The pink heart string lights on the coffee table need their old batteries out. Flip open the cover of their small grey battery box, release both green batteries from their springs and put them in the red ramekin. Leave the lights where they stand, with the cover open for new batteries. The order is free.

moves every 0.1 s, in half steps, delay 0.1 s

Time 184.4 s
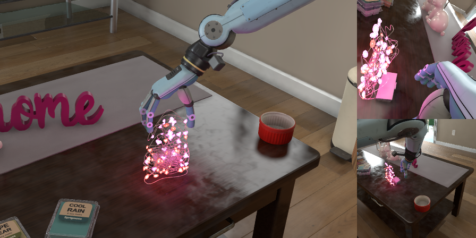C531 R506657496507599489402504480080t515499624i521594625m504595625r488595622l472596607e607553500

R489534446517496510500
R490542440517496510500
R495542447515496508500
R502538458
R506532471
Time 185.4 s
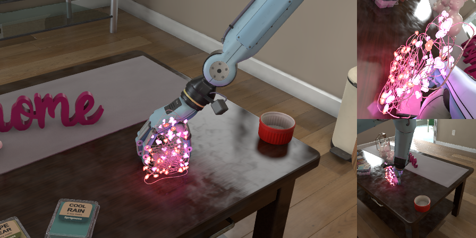C531 R504671484500600500402500478080t515499624i521594625m504595625r488595622l472596607e589544497

hold
R502502498
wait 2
R500498500
R500496500m500500501
R500494502
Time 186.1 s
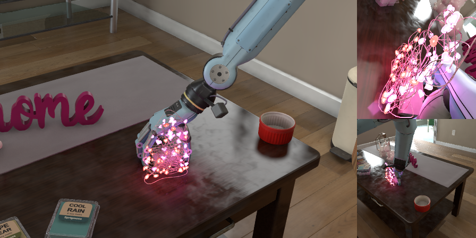C531 R504671484499600500402499478080t515499624i521594625m504595625r488595622l472596607e589545498

R500492502
R500494502
hold
R500496500
hold
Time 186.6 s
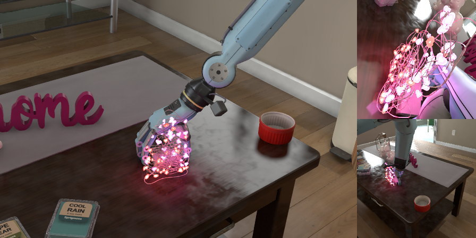C531 R504671485500600500402500478080t515499624i521594625m504595626r488595622l472596607e590545498

hold
Rm500486499
Rm499484501
Rm498490503
Rm499491503
Rm500488501
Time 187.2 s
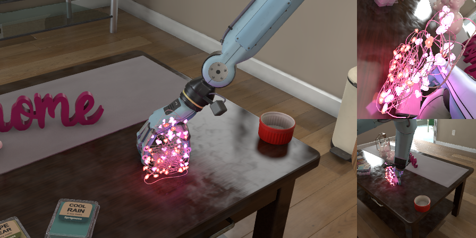C531 R504671485500600500402500478073t515499624i521594625m503580628r488595622l472596607e590545498

Rm500488501
Rm500488500
Rm501488499
Rm501487498
Rm501491498
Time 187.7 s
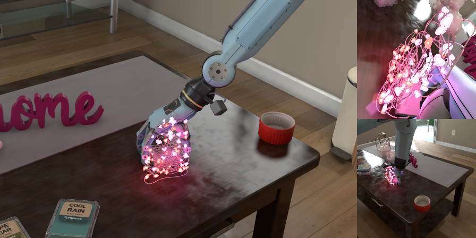C531 R504671485500600500402500478063t515499624i521594625m504560628r488595622l472596607e590545498

Rm500493499
Rm500496499
hold
hold
hold
R500492498496500497500
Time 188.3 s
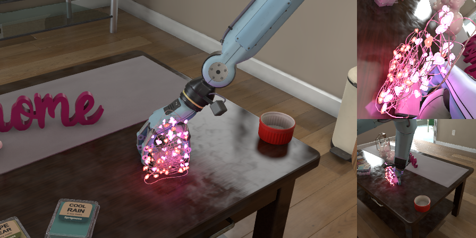C531 R504671485500600500402500478060t515499624i521594625m504553626r488595622l472596607e590545498

R500488500492500497500
R502482500491500495500
R502480500489500494500e551536513
R502478500487502492500e547536512
R502476498485504492500
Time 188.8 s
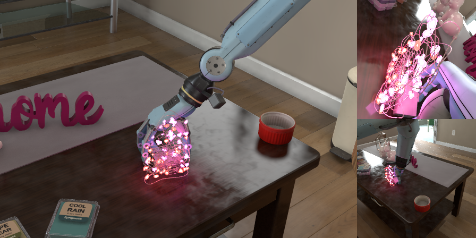C531 R504668485504600494402502478060t515499624i521594625m504553626r488595622l472596607e597550500

R505474495483508490500
R507474491480512487500
R512476487478518485500
R514480486478522483500
R516482484482522483500
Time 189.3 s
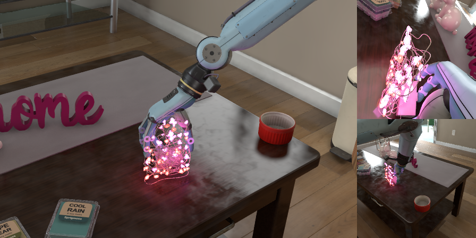C531 R506664483511597480401508486060t515499624i521594625m504553626r488595622l472596607e601551500

R516486484484518486500
R516488484487514488500
R514492486489512490500
R511494489493508493500
R505496495
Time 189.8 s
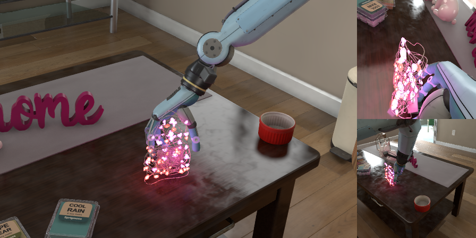C531 R509662480516594469401516495060t515499624i521594625m504553626r488595622l472596607e600548499

R499496506500496502500
R492496515505488507500
R485498524509480511500
R478502529512474516500
R476510531516468518500
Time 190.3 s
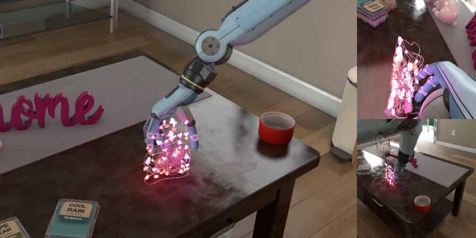C531 R507662483515595474401512488060t515499624i521594625m504553626r488595622l472596607e602553500

R474516531518466518500
R475516525516468518500
R479514521512474514500
R486508514509484509500
hold
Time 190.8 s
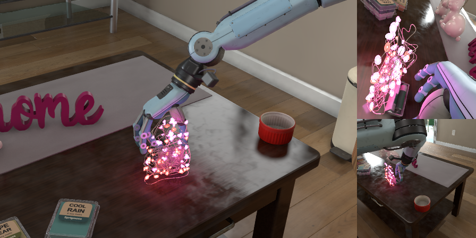C531 R502665488509599485405504469060t515499624i521594625m504553626r488595622l472596607e604564503

R498500502
hold
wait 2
Rt500499500i499502500m500497498r500498500
Rt500495500i498505500m501488485r500483498l501492503
Rt500492499i496509499m502486465r501455480l504468502
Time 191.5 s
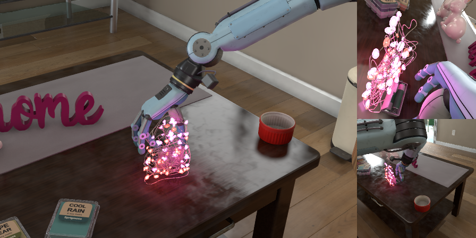C531 R502666489508599486405503468060t515497624i520597625m505548621r488589621l472594607e604564503

Rt500491499i495508499m501494457r502450456l507446481
Rm501503468r502469451l506455456
Rr501491471l501481456
Rt500499500m500502495l500498475
Rr500500498l500500493
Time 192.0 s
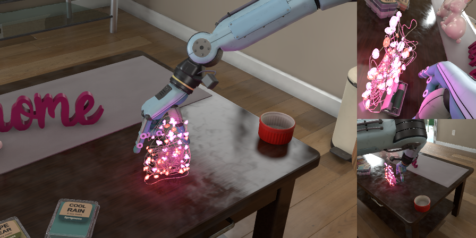C531 R502665489508599486405503468071t515488623i515605624m506543575r490540570l478539564e604564503

R502498498500498500500t500501500i500499500r500500496l501500496
R503498496500496500500t500505501i500496501
R503498494500492500500t500508501i500493501
R501500490500490500500t500510501i500491501
R502500488498486500500t500511501i500490501e506522503
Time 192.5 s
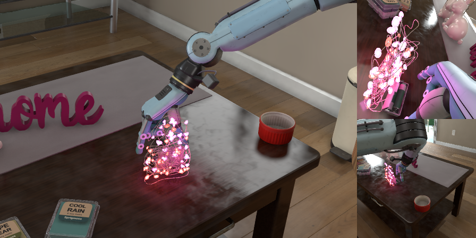C531 R502666488508599487406503465060t515495624i515597625m506543575r490540567l479539560e604565503

R504500486498486500500i500490495e504524503
R504500488498484500500t500504499i500490490e504522503
R504502486498484498500t500501497i500495493e500518502
R504502486500484498500t500504493i500497493e494520503
R502500486500484498500t500506491e492518503
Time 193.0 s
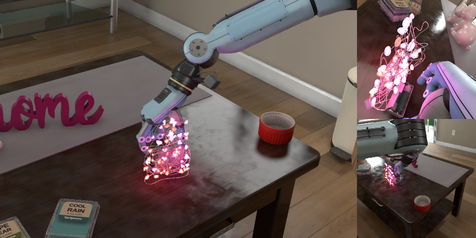C531 R502666486511598486411503455043t516505623i515583616m506543575r490540567l479539560e604569503

R504500488500484498500e496512501
R504500488498486498500t500503495
R504502486498486500500t500504500i500495499m501500499r500500498l500500499
R504500486498486500500t500500499i499500500r500500499l501500500
R504500486498484500500t500500497i500501500l501500500
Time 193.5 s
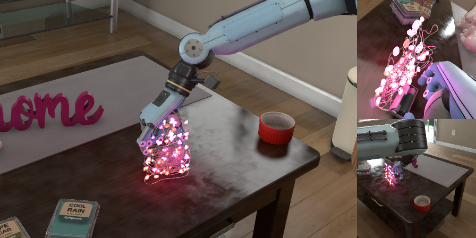C531 R503667483513598487416504446034t516512616i515580613m506543574r490540566l479539559e603572504

R502500488500486498500l500500501
R502500488500488498500
R501500492500492498500
hold
R502498498
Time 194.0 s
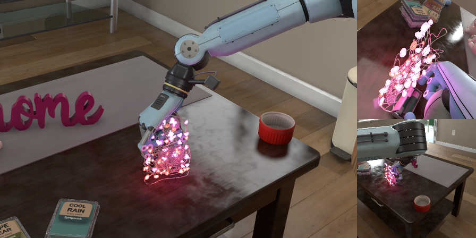C531 R503667482515598488420505440036t516511612i515582613m507543574r490540566l478539560e601573504

hold
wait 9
R501504496
R503510494500498500500
R503514492
R503514494
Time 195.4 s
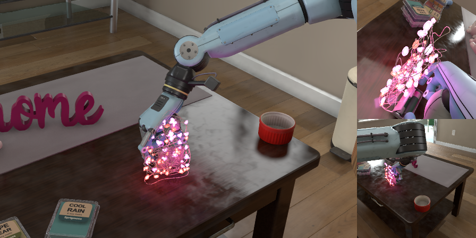C531 R504669481515598488421505439036t516511612i515582613m507543574r490540566l478539560e600574504

R503514496
R502512498
hold
hold
Rt499500501
Rt499499501
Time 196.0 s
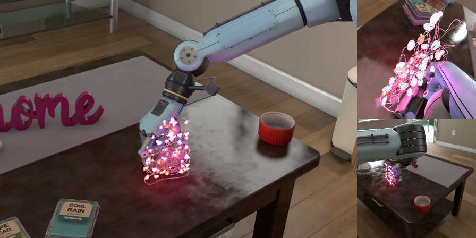C531 R504671481515598488421505439036t516512612i515582613m507543574r490540566l478539560e600575504

R502502498
hold
Rt499502497i500498497
R502506498t500505495i501495495
Ri501495495
R500502500t500499501i501496497
Rt500506500i500494499m500500499r500500499l501500499
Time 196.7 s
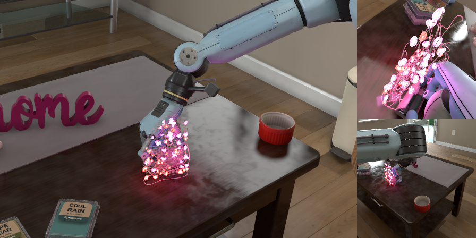C531 R504672481515598488421505439031t516514609i516577608m507543574r490540566l478539560e600576504

Rt500513499i501488498m500500497r500500497l501500497
Rt501520496i503484496m500500497
Ri503484495m500500497r500500497l501500497
R502502498t501521493i503482493m500500497r500500497l501500497
Rm500500497
Rt501520493m500500497r500500497l500500498
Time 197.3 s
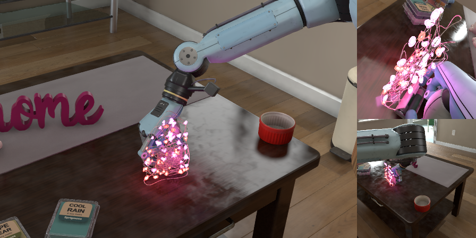C531 R504671481515598488421505439030t516515609i516577608m507543569r490540561l479539555e600575504

hold
Rm500500497r500501497l500501498
hold
hold
R502502498500502500500m500501498r500501499l500501499
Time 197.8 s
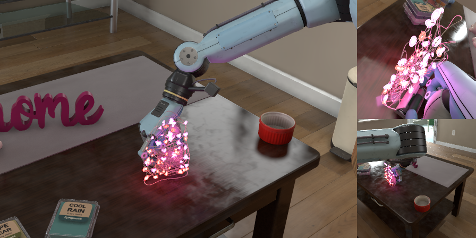C531 R504671481515598488421505439030t516516609i516578608m507543565r490540558l479540552e600575504

R502502498503506496500
R503502496505512491500
R503502494506516485500m500501499r500501499l500501499
R503500496509514477500
R503498496512510471500t503520492i502482494r499501499e441438490
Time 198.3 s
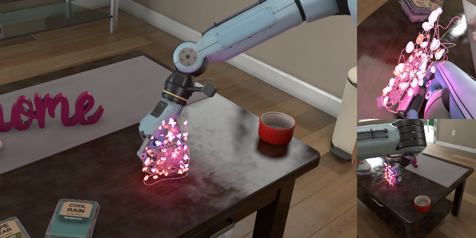C531 R504671481521597489417512445030t514516609i517578607m507545563r490542556l478542551e596570504

R502496498514506470500r499502499
R502496498514502470500i502483495
R502496500511498475500
R502498500509498481500t500519492
hold
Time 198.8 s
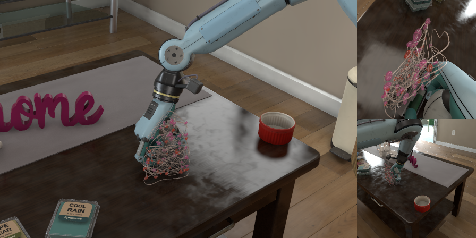C531 R504670481537593496420529448030t518517609i516578607m507545562r490543556l478542551e584560501

hold
hold
Rt498519492
Ri503483496
hold
hold
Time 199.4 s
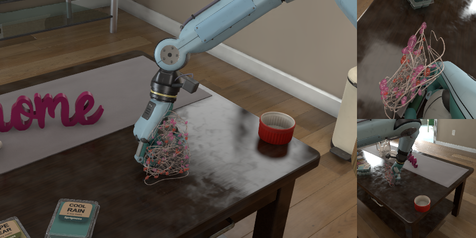C531 R504670481539592497421532448030t518517609i516578607m507545562r490543556l478542551e583559501

hold
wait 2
Rt498512496i501489498
R502500498t500502499i500498500
Rt500500501i500501500
R502496498t500500502i500501501
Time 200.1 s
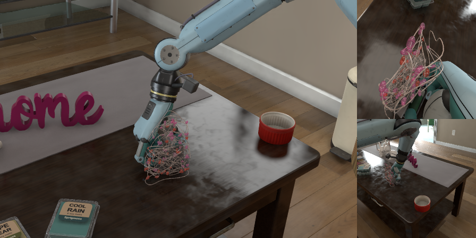C531 R505670481539592497421532448031t518515609i517578607m507545562r490543556l478542551e582559501

R500488498t499500503i500502502
R500480500t500499503i499502503
R497474504502506502500t501498505i500504506m500500501r500499501l500500501
R496470512503512504500t499497503i499504506m500499505r500498504l501498503
R495472522505524509500t498497501m500498507r500499503l501497504
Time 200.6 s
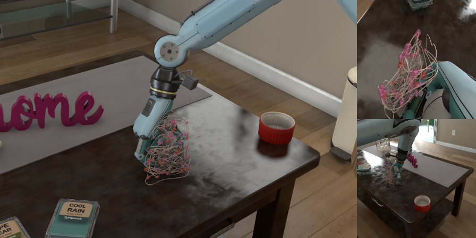C531 R504667481539592497419532450035t518513615i516583614m507545564r490542557l478541552e583556500

R492474529506534515500t498497500m500498508r500499506l500499503
R494478533506540517500m500500506l500500502e537468497
R493478537506544519500m499501504r500500502l500500502e535464495
R495482538506546519500r500500502e527462492
R496484534506548517500m500500501r500500502l501500502e516454486
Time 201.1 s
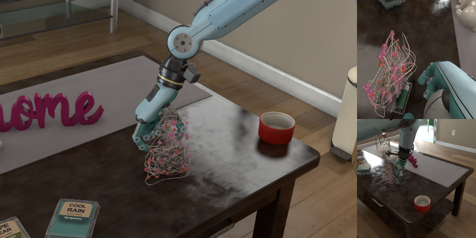C531 R502663488527596491406524475038t516510615i515584615m506544573r490541563l478540556e589549499

R499488534502548512500e504450482
R504492531501550510500r500500502l501500502e492450481
R508496529497550508500e483446478
R513498526497550506500r500499501e473446474
R515500526495550505500l500500501e465446471
